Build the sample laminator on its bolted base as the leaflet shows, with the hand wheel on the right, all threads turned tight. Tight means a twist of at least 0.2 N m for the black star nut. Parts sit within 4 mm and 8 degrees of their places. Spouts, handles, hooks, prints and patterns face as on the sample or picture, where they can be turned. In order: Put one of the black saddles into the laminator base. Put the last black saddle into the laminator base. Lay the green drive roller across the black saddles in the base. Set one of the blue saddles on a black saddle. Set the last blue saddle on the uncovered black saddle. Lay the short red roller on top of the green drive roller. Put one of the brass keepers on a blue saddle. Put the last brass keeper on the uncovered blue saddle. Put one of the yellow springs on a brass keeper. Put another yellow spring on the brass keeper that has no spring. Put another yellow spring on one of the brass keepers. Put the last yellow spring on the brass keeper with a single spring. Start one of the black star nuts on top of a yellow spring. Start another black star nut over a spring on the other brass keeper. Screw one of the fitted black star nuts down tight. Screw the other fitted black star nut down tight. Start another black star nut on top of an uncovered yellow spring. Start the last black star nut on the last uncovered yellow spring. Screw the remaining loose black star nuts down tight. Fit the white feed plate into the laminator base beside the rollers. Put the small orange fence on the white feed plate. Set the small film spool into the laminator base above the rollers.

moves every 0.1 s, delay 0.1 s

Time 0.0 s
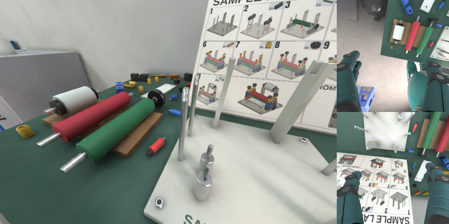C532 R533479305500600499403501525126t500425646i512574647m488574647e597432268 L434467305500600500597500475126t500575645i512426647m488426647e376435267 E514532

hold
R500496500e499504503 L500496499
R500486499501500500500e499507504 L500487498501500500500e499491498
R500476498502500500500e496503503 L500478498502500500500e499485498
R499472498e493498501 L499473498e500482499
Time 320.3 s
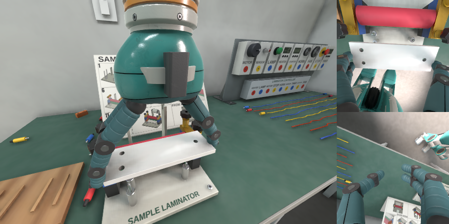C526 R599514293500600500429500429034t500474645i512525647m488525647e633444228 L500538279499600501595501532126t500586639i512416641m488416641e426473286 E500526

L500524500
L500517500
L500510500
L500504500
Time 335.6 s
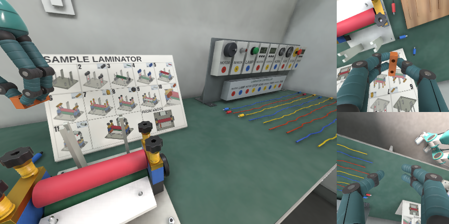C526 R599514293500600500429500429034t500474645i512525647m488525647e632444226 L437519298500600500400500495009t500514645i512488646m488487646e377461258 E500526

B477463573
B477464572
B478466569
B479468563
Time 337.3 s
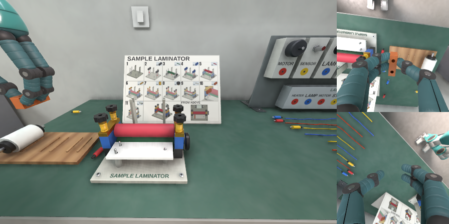C526 R598514293500600500429500429034t500474645i512525647m488525647e633444228 L437519298500600500400500495009t500514645i512488646m488487646e377461253 E500526

L505494500
L514494500
L523498500500500501500
L535505500
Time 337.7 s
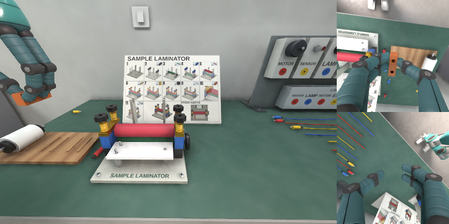C526 R599514293500600500429500430034t500474645i512525647m488525647e633444228 L440517298500600500400500495009t500514645i512488646m488487646e379461255 E500526

L545511501500500502500
L549515501
L547518500500501501500
L537522499
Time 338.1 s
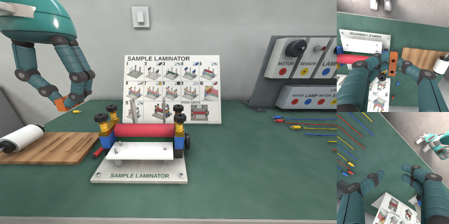C526 R598514293500600500429500430034t500474645i512525647m488525647e633444228 L458521298497600500400497495009t500514645i512488646m488487646e391464268 E500526

L527526499500500501500
L515529500t500484493i500518492
L506531500
L501529500e501513501
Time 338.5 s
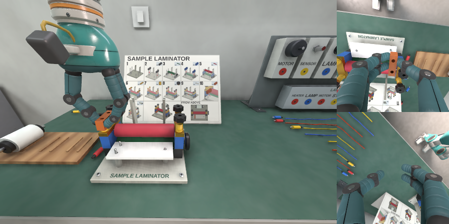C526 R598514293500600500429500429034t500474645i512525647m488525647e633444228 L470532298495600500400495495009t500514645i512488646m488487646e401471276 E500526

L500525499e501510500
L500518500
L500511500
L500505500
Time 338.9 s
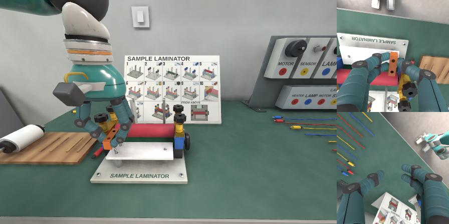C526 R598514293500600500429500429034t500474645i512525647m488525647e633444228 L470543298496600500400496495010t500514645i512488646m488487646e402476276 E500526

hold
hold
L499501504500501498500
L499504508499501497500
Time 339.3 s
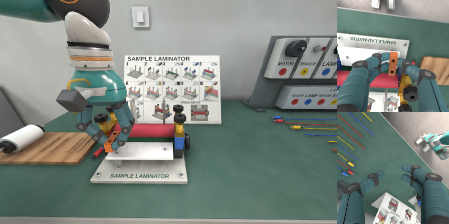C526 R598514293500600500429500429034t500474645i512525647m488525647e633444228 L470545298496600500400496495010t500514645i512488646m488487646e402477276 E500526

L499507507499500497500
L500509504
L500508502
L500506501
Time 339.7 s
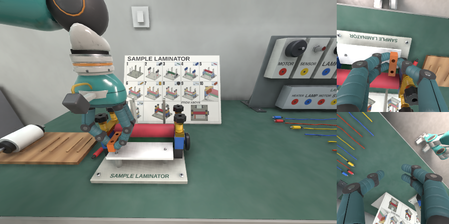C526 R598514293500600500429500429034t500474645i512525647m488525647e633444228 L470547301500600499400500496010t500514645i512488646m488487646e401479276 E500526

L500503500
hold
hold
L500502500
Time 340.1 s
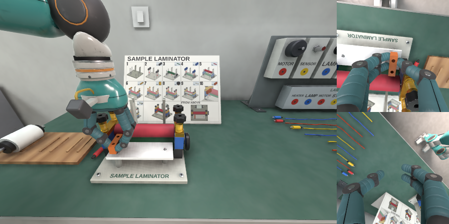C526 R598514293500600500429500429034t500474645i512525647m488525647e633444228 L470549301500600499400500496009t500514645i512488646m488487646e401480276 E500526

L500505500
L500506500
L500505500t500488495i500513494m500510496
Lt500496499i500505499m500503499
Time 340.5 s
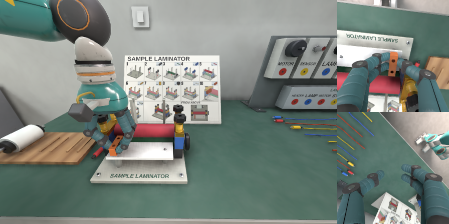C526 R599514293500600500429500429034t500474645i512525647m488525647e633444228 L470551301500600499400500496009t500514645i512488646m488487646e401481276 E500526

L500502499t500501500i500499500m500499500
Lt500502500i500498500m500498500
Lt500503500i500496500m500497500
Lt500504500i500496500m500496500
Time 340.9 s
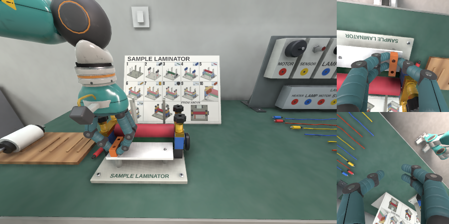C526 R598514293500600500429500429034t500474645i512525647m488525647e633444228 L470551301500600499400500496014t500517645i512487646m488485646e401481276 E500526

Lt500505500i500493500m500495500
Lt500503500i500495500
L500498501
L500493501
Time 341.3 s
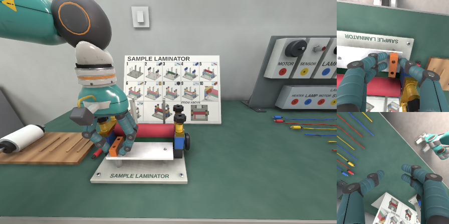C526 R598514293500600500429500429034t500474645i512525647m488525647e633444228 L470552301500600499400500496023t500521645i512481647m488481646e401481276 E500526

L500486500
L500476500
L500466501
L498460501
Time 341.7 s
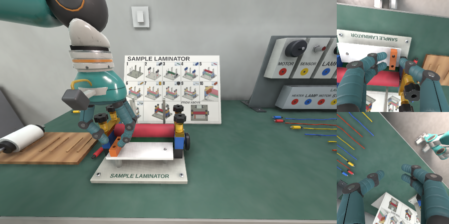C526 R598514293500600500429500429034t500474645i512525647m488525647e633444228 L470544301500600499400500496024t500521645i512480647m488480646e401478276 E500526

L492461502t500507500i500493500m500493500
L483468504500501500500t500515500i500485500m500484500
L471477507t500522500i500477500m500477500
L459486510t500518500
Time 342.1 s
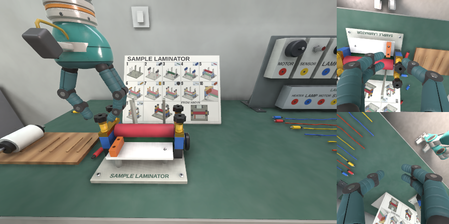C526 R599514293500600500429500429034t500474645i512525647m488525647e633444228 L465528302500600499400500497042t500530646i512472647m488471646e397470274 E500526

L451494511500501500500
L447497512
L447499512500501500500e476492475
L448502512500501501500
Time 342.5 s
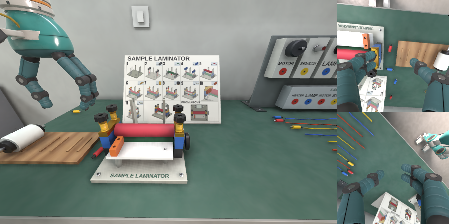C526 R599514293500600500429500430034t500474645i512525647m488525647e633444228 L444525307500600499400500498070t500544646i512457647m488457646e386467264 E500526

L448507512500501501500
L449513511500501500500
L451519511500502500500
L452524511
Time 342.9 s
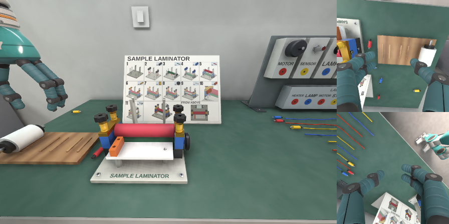C526 R599514293500600500429500429034t500474645i512525647m488525647e633444228 L422529312501600499400501500071t500545646i512456647m488457646e377466254 E500526

L453526510501501501500
L453526510501501501500
L455525510
L460523509500501501500
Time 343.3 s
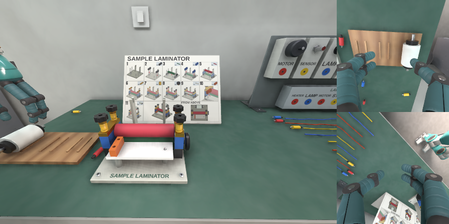C526 R598514293500600500429500429034t500474645i512525647m488525647e633444228 L401540317500600499400500502071t500545646i512456647m488457646e374469249 E500526

L468519507
L478512504501501500500
L488506502
L495502501
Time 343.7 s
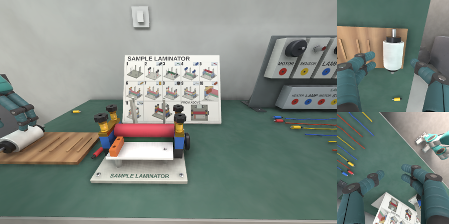C526 R599514293500600500429500429034t500474645i512525647m488525647e633444228 L389547320500600500400500503071t500545646i512456647m488457646e373473249 E500526

hold
hold
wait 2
L502507501
L503515502499499500500
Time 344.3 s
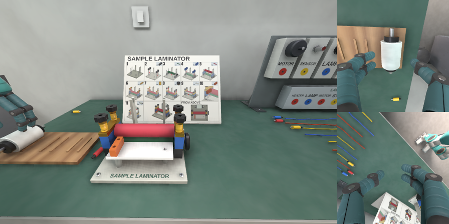C526 R599514293500600500429500429034t500474645i512525647m488525647e633444228 L388548320500600500400500503071t500545646i512456647m488457646e373473248 E500526

L503523501
L503525501499499501500t500496500i500504500m500505500
L502520500t500495500i500505500
L500512500m500505500
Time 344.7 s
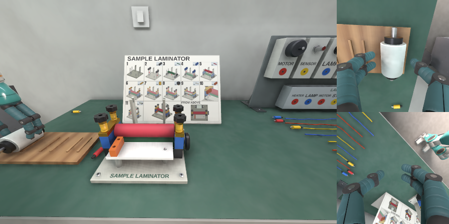C526 R598514293500600500429500429034t500474645i512525647m488525647e633444228 L390556321500600499400500502070t500544646i512457647m488457646e375478251 E500526

L500506500t500495500i500505500m500505500
L500503500t500495500i500505500m500505500
L500501500t500495500i500505500m500505500
L500501500t500495500i500505500m500505500
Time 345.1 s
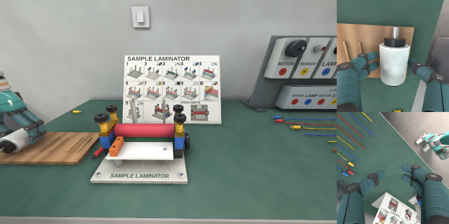C526 R598514293500600500429500429034t500474645i512525647m488525647e633444228 L390560321499600499400499502058t500538646i512463647m488463646e375479252 E500526

Lt500495500i500505500m500505500
Lt500500499i500505500m500505500
Lt500501500i500505500m500505500
Lt500495499i500503499m500503500
